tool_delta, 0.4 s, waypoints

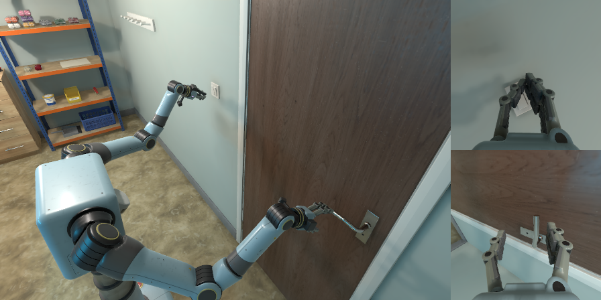R 340 722 583, 78 50 37, 40 -86 32, 75. L -139 581 1391, 57 49 66, -48 -45 75, 0. Camera 1747, -1 58 82, 100 2 0

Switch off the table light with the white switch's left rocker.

R488516503496494507500 L490518494495494506501
